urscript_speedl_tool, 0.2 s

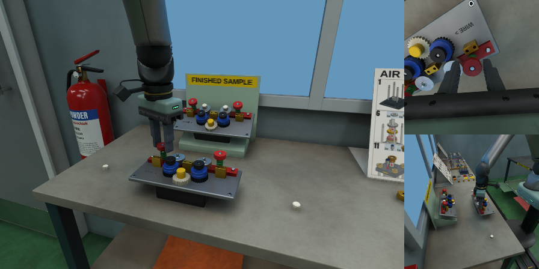R -101 241 506, 0 100 0, -74 0 67, 36. Base. Camera 345, 0 39 92, 100 1 0

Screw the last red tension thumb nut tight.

speedl(in_tool([0.000, 0.000, 0.000, 0.00, 0.00, -0.02]), a=5)
rq_move(171)
set_base([0.000, 0.000, 0.00])
